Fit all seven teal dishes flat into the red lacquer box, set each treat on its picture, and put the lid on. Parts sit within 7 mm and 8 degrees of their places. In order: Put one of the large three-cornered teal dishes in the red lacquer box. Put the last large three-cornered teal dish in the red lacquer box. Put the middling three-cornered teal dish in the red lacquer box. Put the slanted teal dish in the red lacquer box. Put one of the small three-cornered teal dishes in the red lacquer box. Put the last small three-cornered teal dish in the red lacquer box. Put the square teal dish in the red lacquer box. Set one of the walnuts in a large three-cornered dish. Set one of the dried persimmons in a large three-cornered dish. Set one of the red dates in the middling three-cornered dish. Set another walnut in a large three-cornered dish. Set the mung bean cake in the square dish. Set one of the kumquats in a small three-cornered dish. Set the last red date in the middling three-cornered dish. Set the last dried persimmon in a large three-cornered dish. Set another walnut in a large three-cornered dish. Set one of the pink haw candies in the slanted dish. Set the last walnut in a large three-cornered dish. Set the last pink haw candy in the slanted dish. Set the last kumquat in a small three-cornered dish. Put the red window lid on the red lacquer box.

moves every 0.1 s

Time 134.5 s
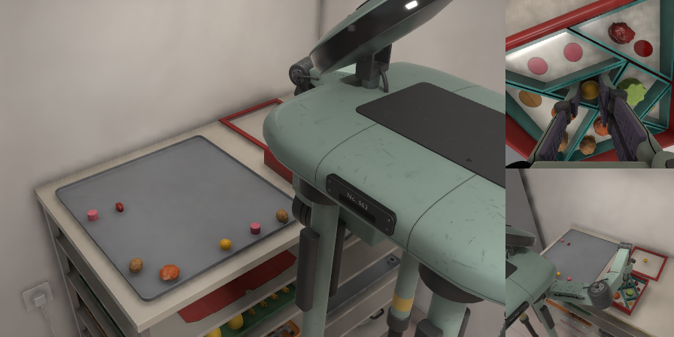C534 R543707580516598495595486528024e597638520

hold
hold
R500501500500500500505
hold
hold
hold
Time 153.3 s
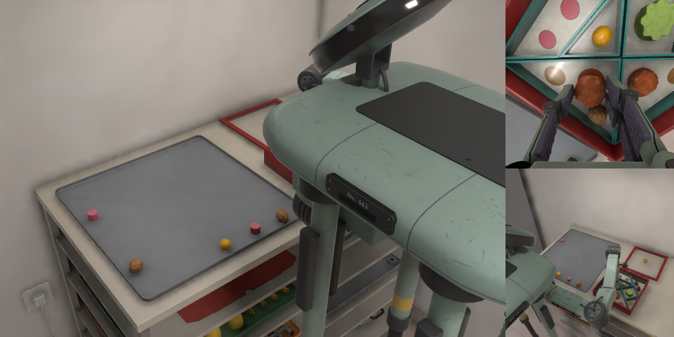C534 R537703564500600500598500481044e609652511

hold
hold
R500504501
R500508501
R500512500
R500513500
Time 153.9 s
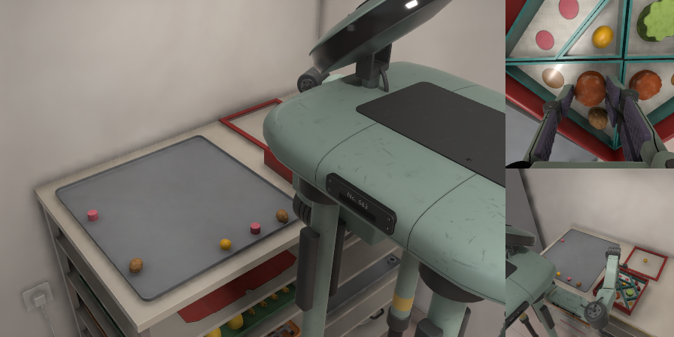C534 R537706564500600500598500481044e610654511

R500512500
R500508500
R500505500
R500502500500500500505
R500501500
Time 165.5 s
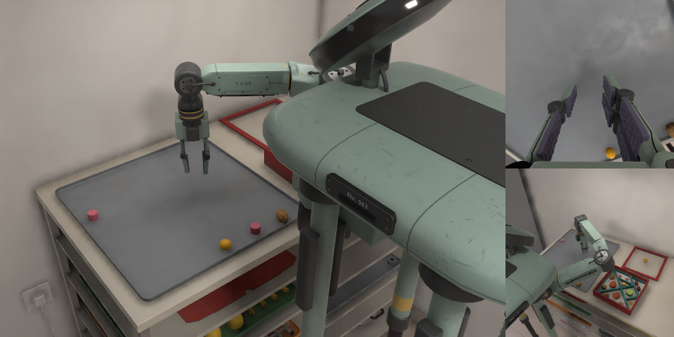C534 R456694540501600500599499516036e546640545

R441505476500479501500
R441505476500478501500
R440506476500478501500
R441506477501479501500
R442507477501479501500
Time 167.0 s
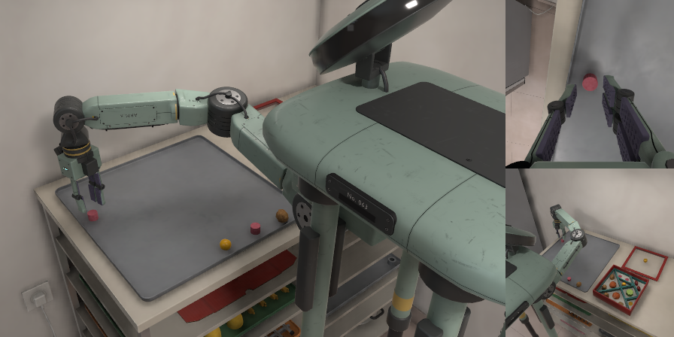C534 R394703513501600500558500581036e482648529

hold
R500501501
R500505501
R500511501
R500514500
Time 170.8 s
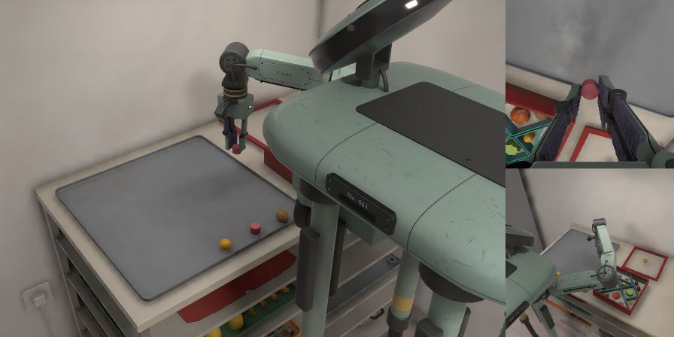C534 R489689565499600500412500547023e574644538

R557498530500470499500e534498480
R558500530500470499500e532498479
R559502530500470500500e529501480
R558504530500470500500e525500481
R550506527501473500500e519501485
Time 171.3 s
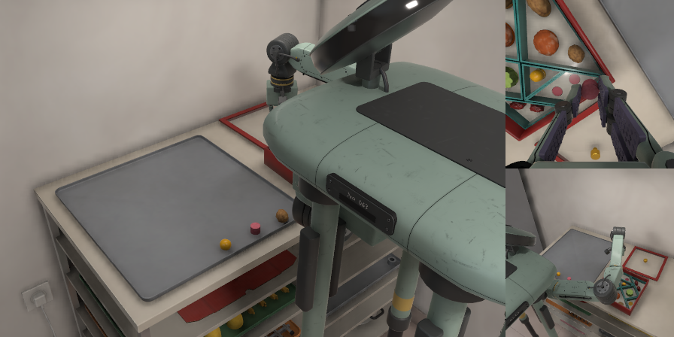C534 R517689579499600499400499500023e591645528

R544509523501477499500
R533513517500483499500
R524515512500487499500
R513512507501493499500
R505509503501497500500
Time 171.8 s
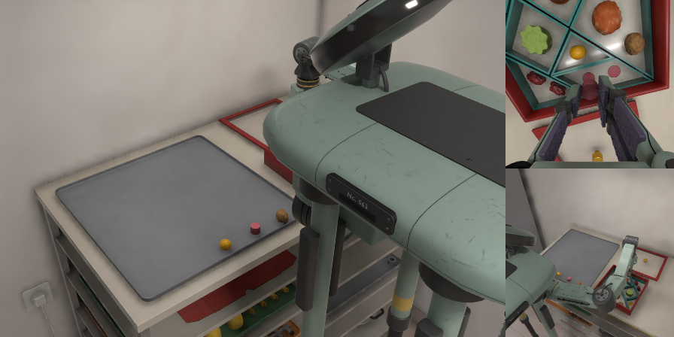C534 R535695589500600499406500466023e597650525

R501505501
hold
hold
R499506500
R499512500
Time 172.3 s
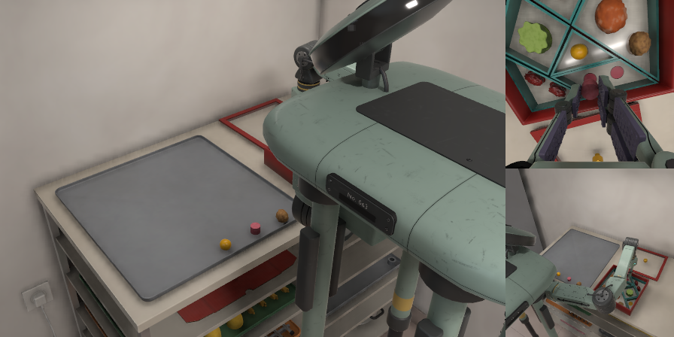C534 R536699590500600500406500465023e597651525

R500518500
R500519500
R500517499
R500513500
R501508500
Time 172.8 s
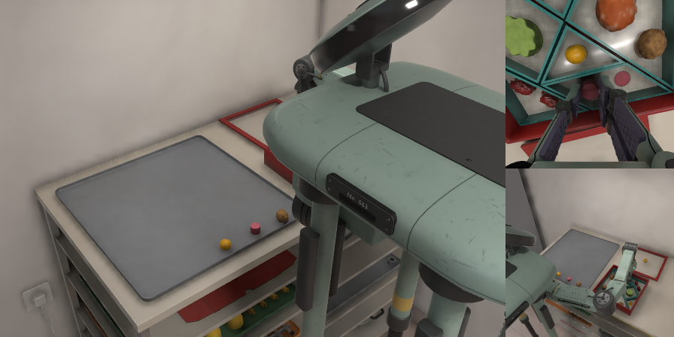C534 R536707590500600500406500465023e598655525

R500504500500500500506
hold
hold
hold
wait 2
R500491500
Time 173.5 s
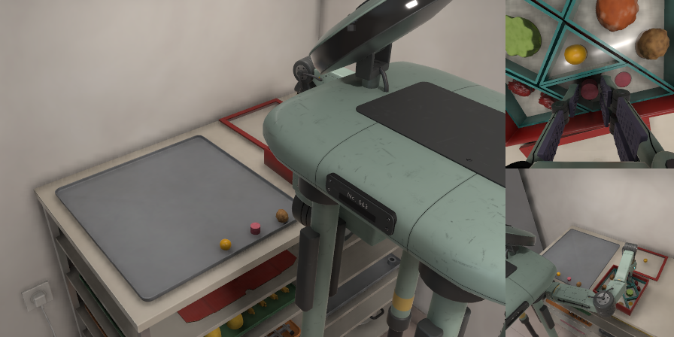C534 R536708590500600500406500465029e598656525

R499482498500501500517
R493475491500506500500
R486474483500512500500
R477475471500521500500
R469479461499528500500
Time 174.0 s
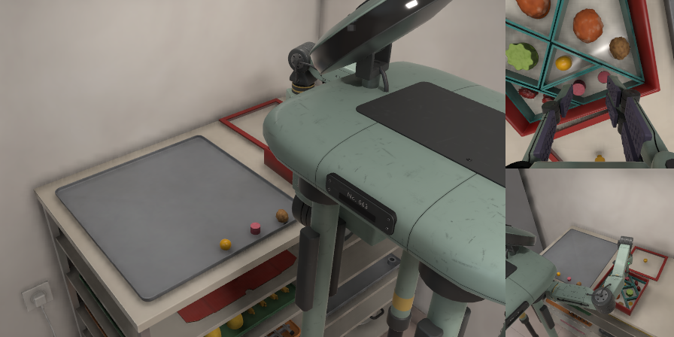C534 R530696582500600501402500482046e598648523

R465485456499531500500
R462488453499534500500
R462492452499535500500
R461494452499534501500
R461496453499534501500e486485506
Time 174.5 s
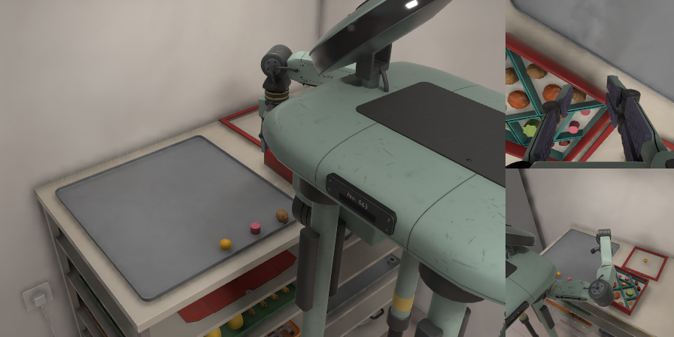C534 R511690558500600501409500542046e594637522

R461498452499535500500e482492512
R461500451499535500500e478498517
R461500452500534501500e475501520
R461501452500535501500e471497520
R462503453499534501500e464499522
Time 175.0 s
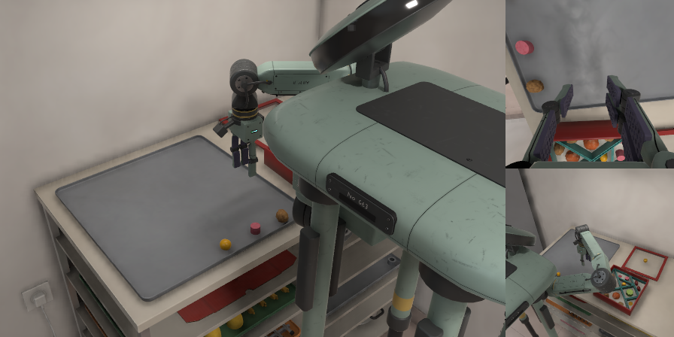C534 R491689532501600501452499588046e581634531

R466504457499531501500e463506523
R469504462499527501500e463506521
R476505470499522501500e468505515
R482505477499517500500e474507513
R488505486499511500500e482505508
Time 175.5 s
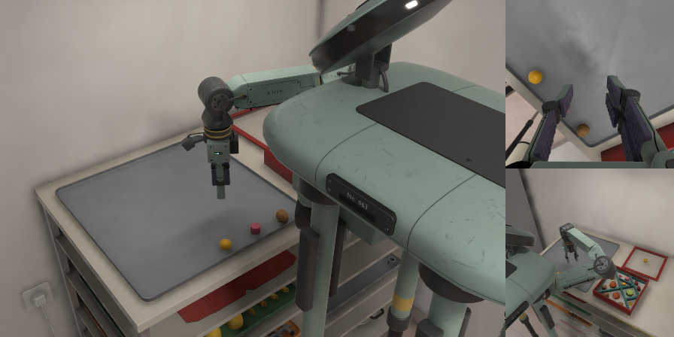C534 R477692513501600500496500600046e563636540

R493505493500506501500e491503504
R497503496e497501501
hold
hold
hold
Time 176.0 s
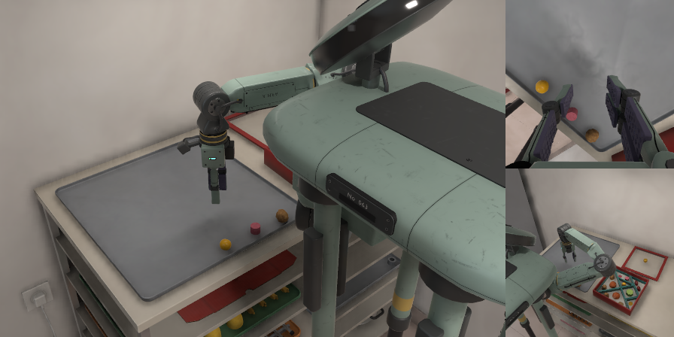C534 R475693511500600500501500600046e560636541

B499498500
B495492500
B489484500
B483475500
B478469500
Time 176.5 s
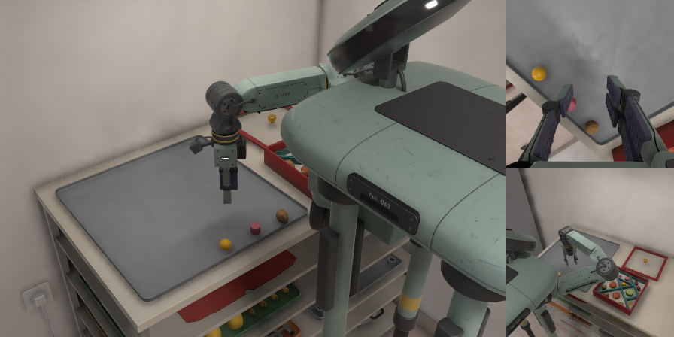C534 R482693512500600500501500600046e568636541

B475464501
B474463501
B474462500
B475464500
B478468500
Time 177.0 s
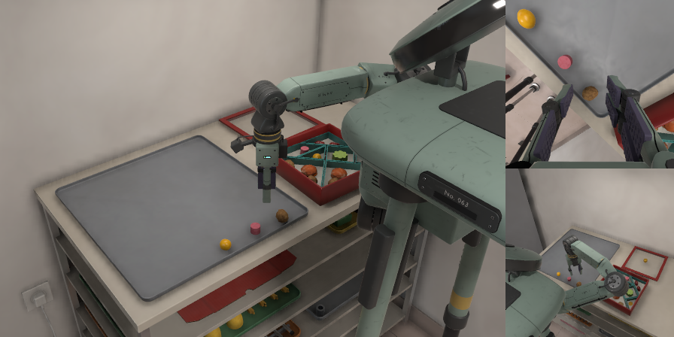C534 R506693512500600500501500600046e591636542

B482475501
B488482500
B494491500
hold
hold
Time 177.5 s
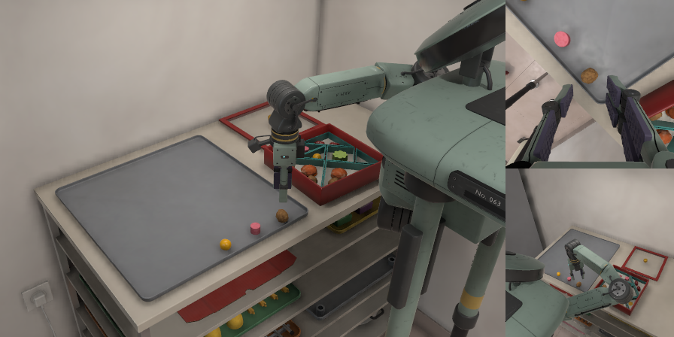C534 R516693513500600500501500600046e601636542

hold
hold
R500501500
R500504500500498500500
R501509500500497500500
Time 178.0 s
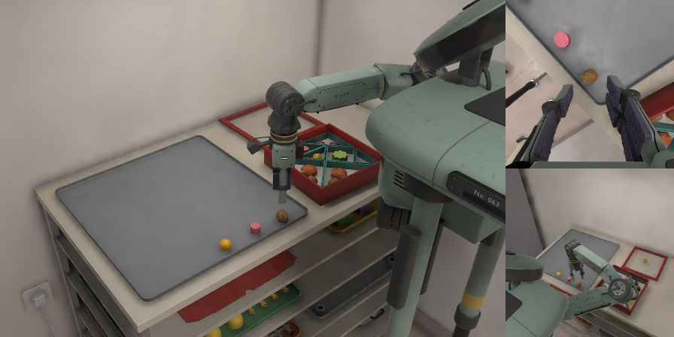C534 R516694513500600500499500600046e601636543

R502517500500497500500
R502523500500497500500
R501519500
R500512500
R500505500
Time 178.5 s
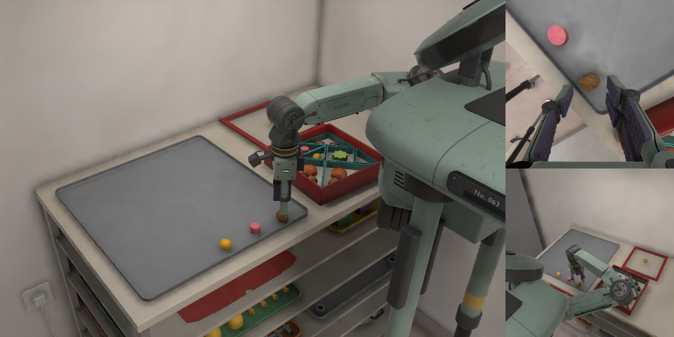C534 R516703513500600500496500600046e601640544

hold
hold
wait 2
R500506500
R500513500
R500516500
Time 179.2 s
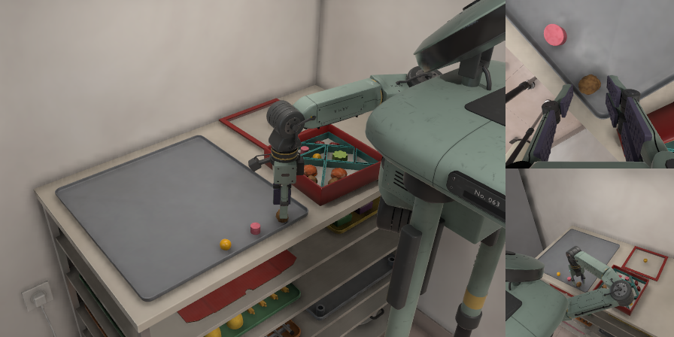C534 R516706513500600500496500600046e601642544

R500514500
R500510499
R500505500
R500502500
hold
R500500500500500500483
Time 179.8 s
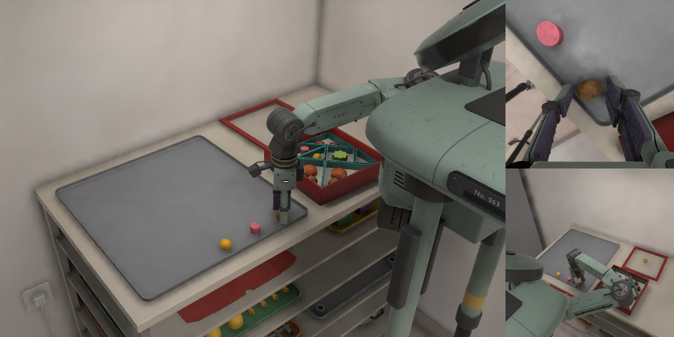C534 R516710513500600500496500600046e601644545

hold
hold
hold
hold
hold
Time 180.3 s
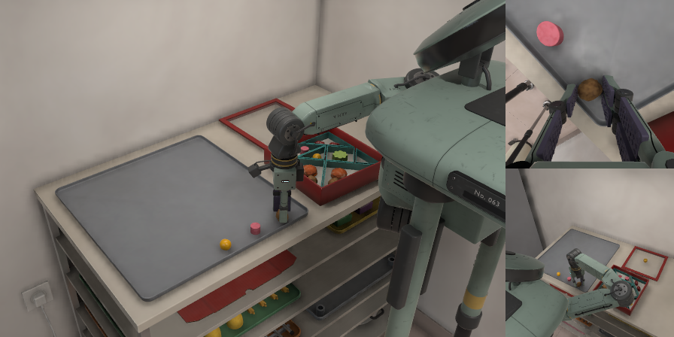C534 R516710513500600500496500600034e601644545

hold
hold
R501494500500499500500
R503487502500497500500
R508480507500493500500
R515475512500487500500
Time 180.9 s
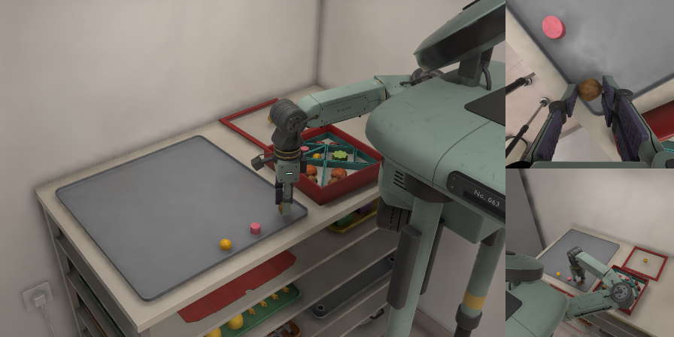C534 R518705514500600500491500600034e603642544

R524473519499479500500
R531474526500472499500
R538476532500466499500e540514484
R541479534500463499500e542504477
R543483535500461499500e542493470
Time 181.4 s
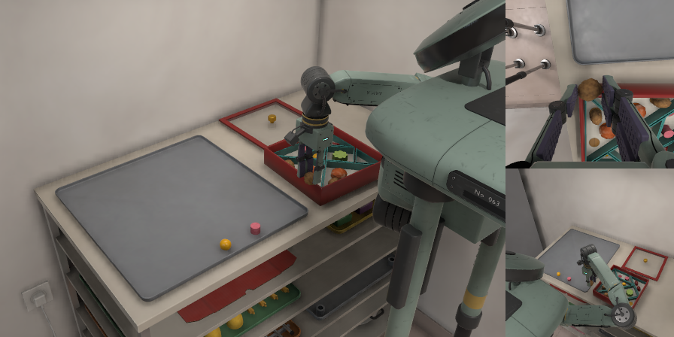C534 R537691530499600499436500577034e624647536

R543487535501461499500e538490468
R544490536501461499500e535490467
R543493536500461499500e531490468
R543498535500461499500e525497473
R542502535501462500500e521500476
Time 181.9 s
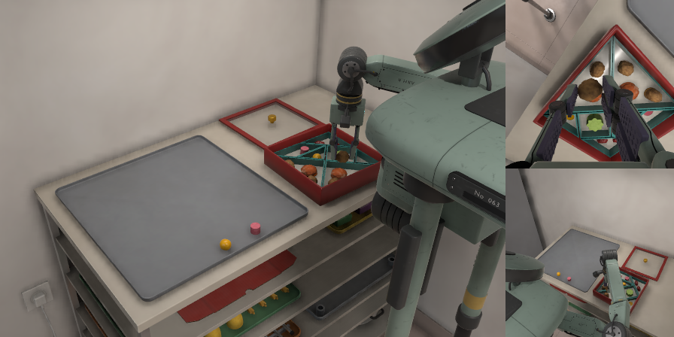C534 R557687547500600499403500522034e642643520

R538507531501466500500e517503481
R534512527501470499500e513499483
R525517520501477499500e509503489
R515519513501485499500e506508495
R508516507500492500500
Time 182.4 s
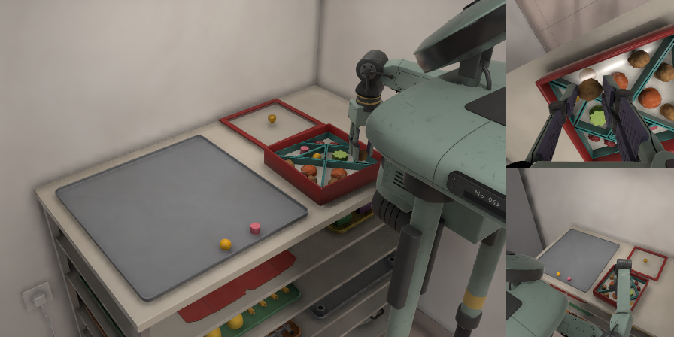C534 R573695560500600500403500474034e648646512

R503511503500497500500
R501505501
hold
hold
hold
R499506500
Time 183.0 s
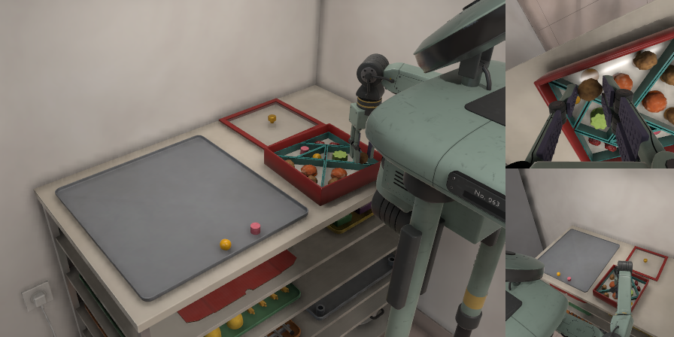C534 R573697561500600500404500473034e649647512

R500513500
R500520500
R500521499
R500519499
R500515500
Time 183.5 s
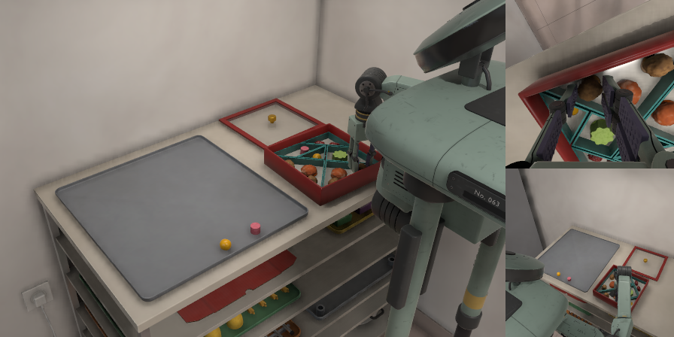C534 R573707561500600500404500473034e650652513

R500509500
R500504500500500500510
R500501500500500500507
hold
hold
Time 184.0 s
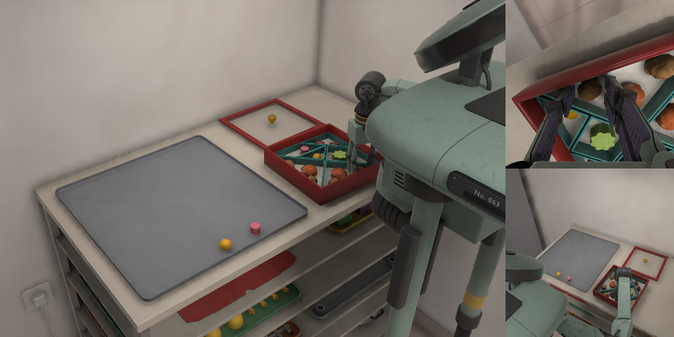C534 R573708561500600500404500473041e650653513

hold
hold
R500491500
R500481500500500500495
R497472498500502500500
R492470494500505500500
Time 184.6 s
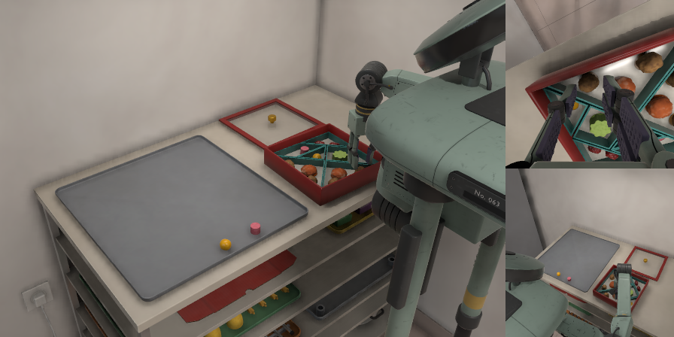C534 R572700560500600500403500475036e649650513

R477477482500513500500
R462487470500522500500
R454495464500528500500
R451497462500530500500e474470516
R451499461499529500500e471482523
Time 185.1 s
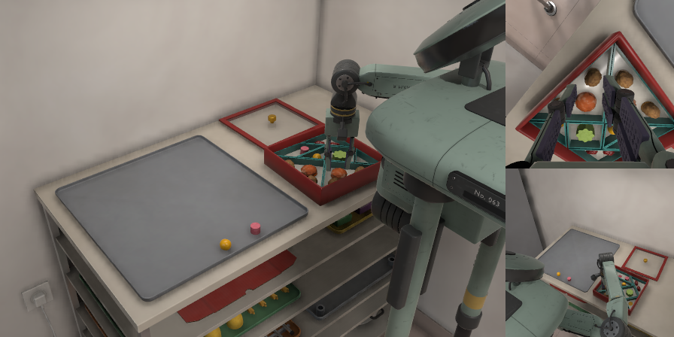C534 R552694543501600501402501518036e640637518

R450500460499530501500e466492529
R450501461499530501500e462499533
R450501461500530501500e456504536
R451502461500529501500e450505535
R451504461499530501500e444504532
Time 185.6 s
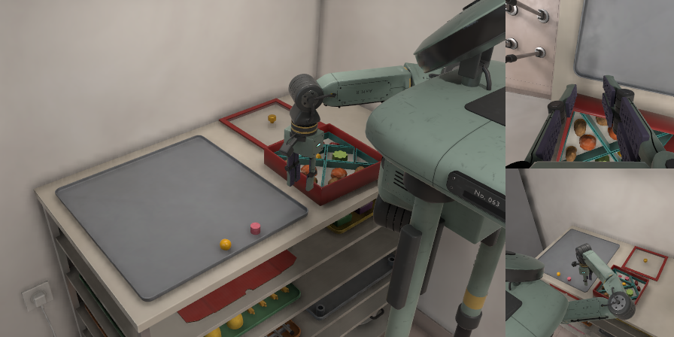C534 R528694524500600501422500562036e618635535

R451505461499530501500e439505529
R452507462500529501500e436507525
R457508466500526501500e440505517
R463509471500522501500e449500509
R471511478499517501500e460504506
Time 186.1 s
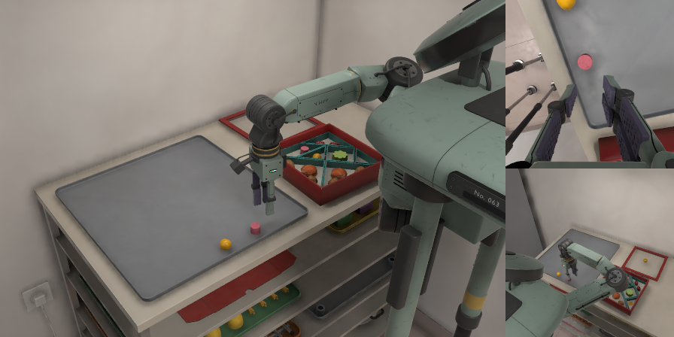C534 R505698505501600501460500592036e586636545

R478512483499513501500e469513507
R487511491500508501500e481513505
R494508496500504500500
R498504499
hold
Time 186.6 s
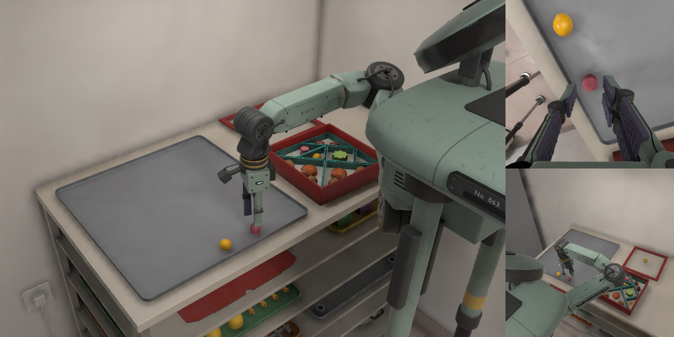C534 R499703500501600500473500596036e576640547

hold
hold
R501506500
R501511500
R500514500
R499513500
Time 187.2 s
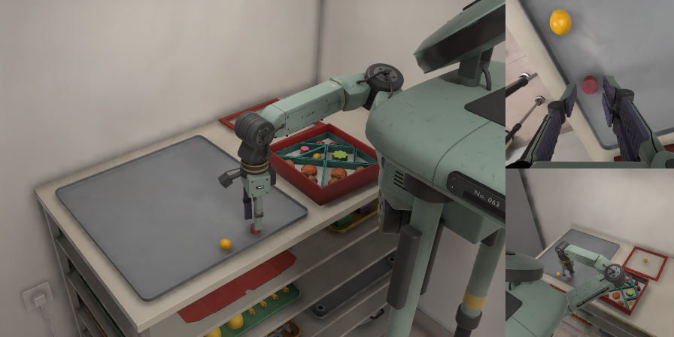C534 R499706500501600500473500596036e576642548

R500509500
R500504500
hold
hold
R500500500500500500484
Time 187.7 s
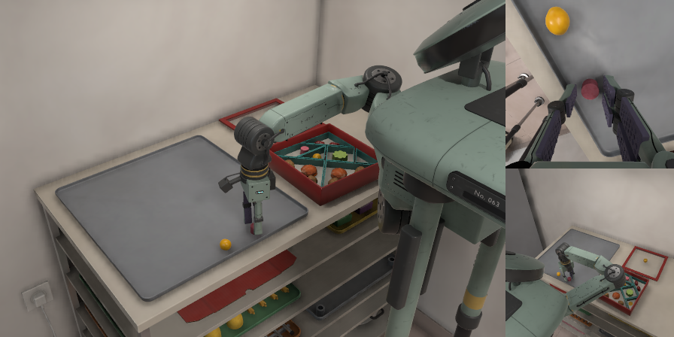C534 R499709500500600500473500596036e576643548

hold
hold
hold
hold
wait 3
R501494501500501500500
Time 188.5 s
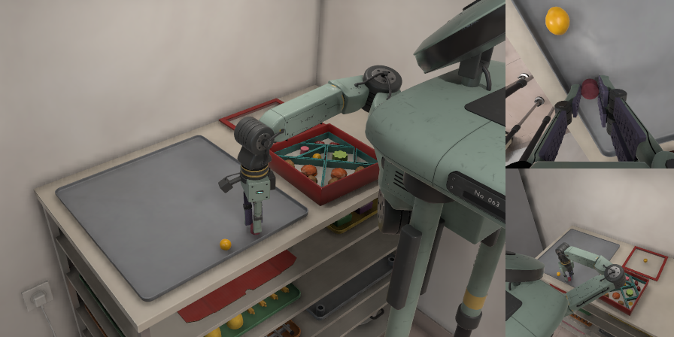C534 R499709500500600500473500596023e576643548

R502487504500502500500
R504480513500506500500
R507476522500511499500
R511475534500517498500
R514477544500522498500
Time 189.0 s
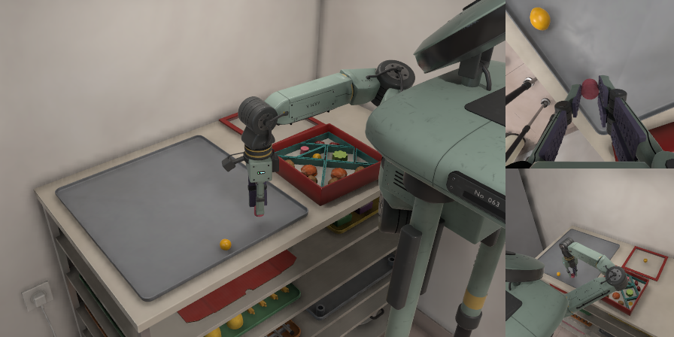C534 R502699509501600500488500599023e584638546

R517480554500527498500
R519484559500529497500
R520488562500530496500
R520491563500530497500
R520494563500531497500
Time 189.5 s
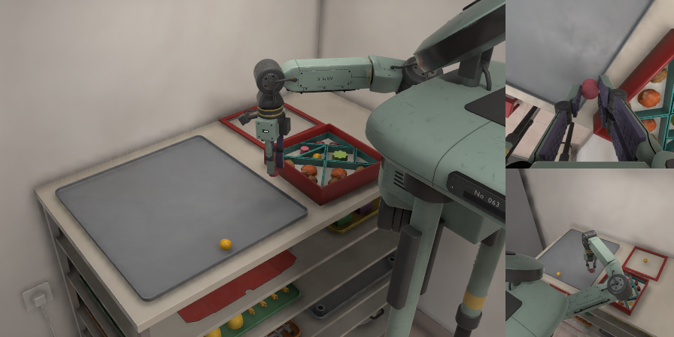C534 R511691541505600496541501591023e598635542

R520498563500531497500
R520502564499532497500
R520507562499530498500
R518512555499527498500
R514516546500523499500
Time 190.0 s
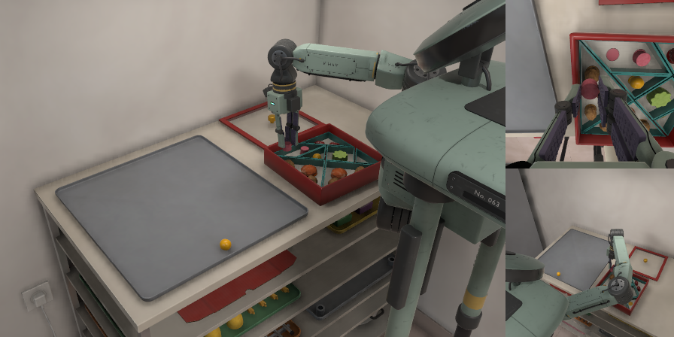C534 R522692573506599489582501557023e600636543

R510520534500517499500
R506521523500511499500
R502518512
R500512504501502500500
R500506501
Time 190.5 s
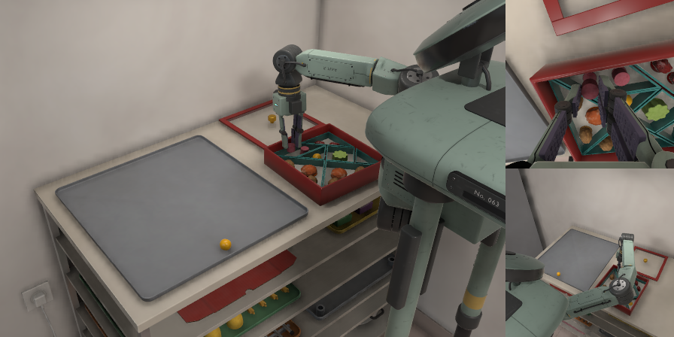C534 R524701584505599488591500540023e599641545

hold
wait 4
R499500500
hold
hold
hold
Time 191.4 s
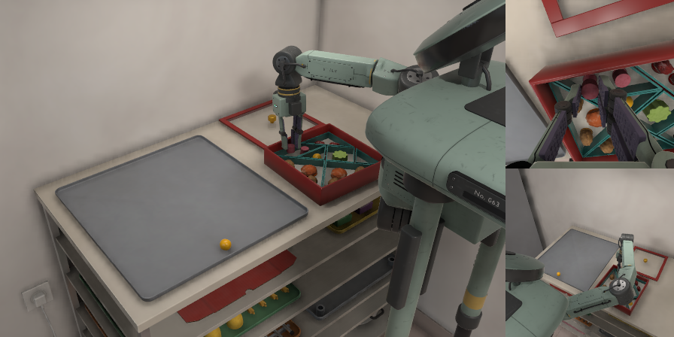C534 R524702584505599488592500540023e599641545

R500506500500502500500
R500511500500503500500
R500513500
R500511500
R500508500
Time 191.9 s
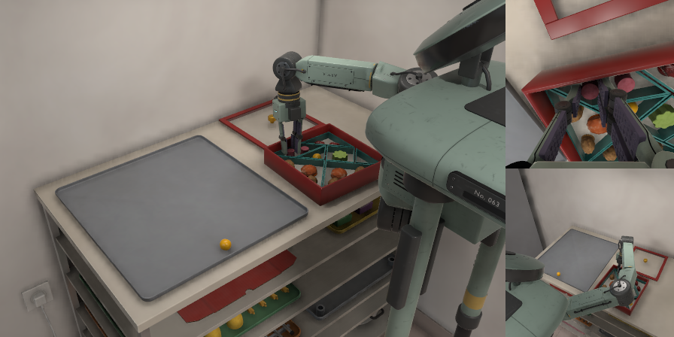C534 R524706584505599488593500538023e599643545

R500504500500500500510
R500501500500500500505
hold
hold
hold
hold
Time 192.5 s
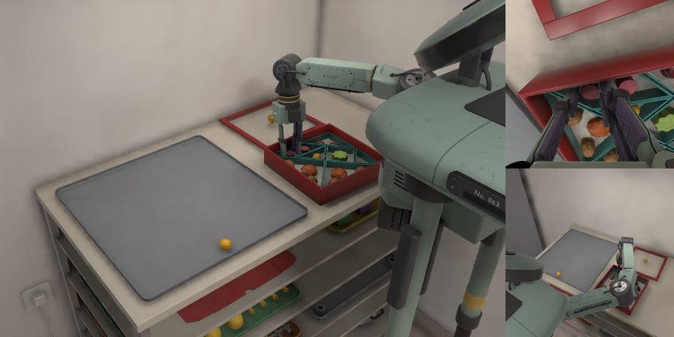C534 R524707584505599488593500538028e599644545

R499491499500499500500
R498481496500497500510
R494472487501491500500
R490470477501483500500
R484472466501474501500
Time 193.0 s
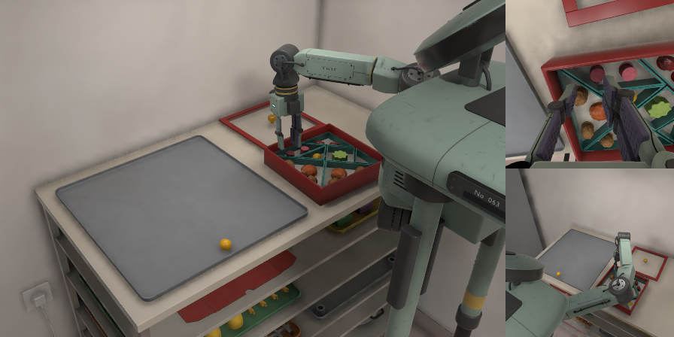C534 R522697579506599490587500550038e599639544

R480476455501466501500
R477483449501462501500e494495500
R476489449500461501500
R476494448500461501500
R476497447500461502500
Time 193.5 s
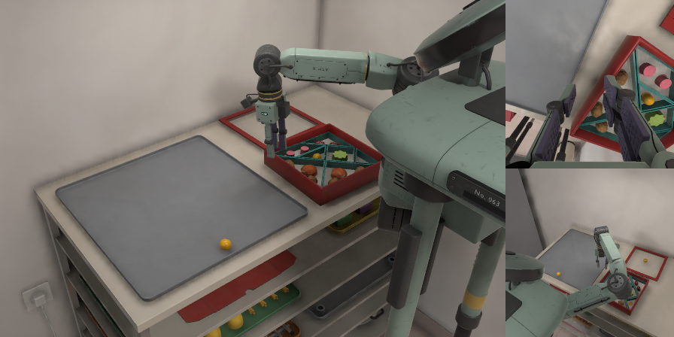C534 R511689553508600497537499593038e595635544

R476499446499460502500
R476501449499461502500
R476504449499461502500
R476506448499461502500
R476507447498461502500
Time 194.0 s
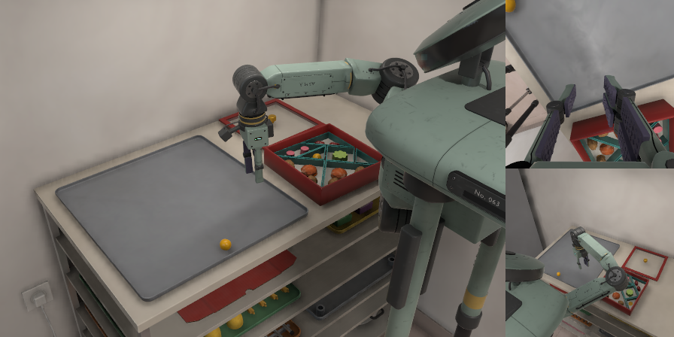C534 R498690525505600503464499593038e582638546

R475509446498460502500
R476511448498461501500
R476512448498461501500
R478514453498465501500
R482515460498471501500
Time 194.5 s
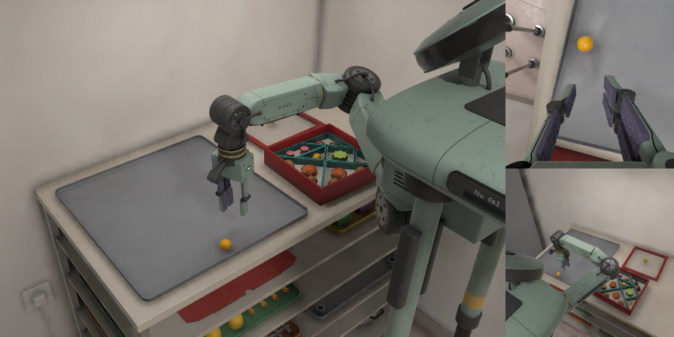C534 R486696497501600502412500547038e560643546

R486515468498476501500
R489514475498482501500
R493512485499489501500
R497509493499495501500
hold
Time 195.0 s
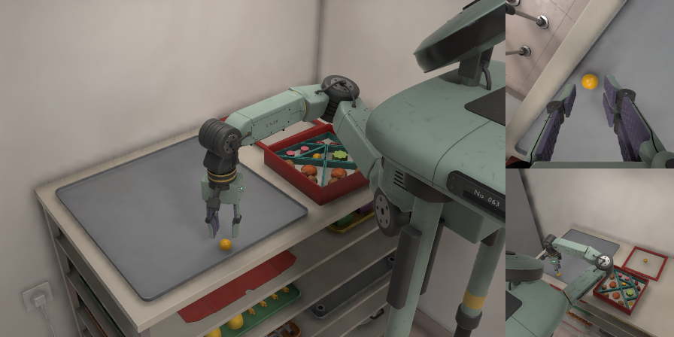C534 R481702486500600500402500520038e549648545

R500502500500500500500
hold
hold
R500506501500491500500
R500513500500484500500
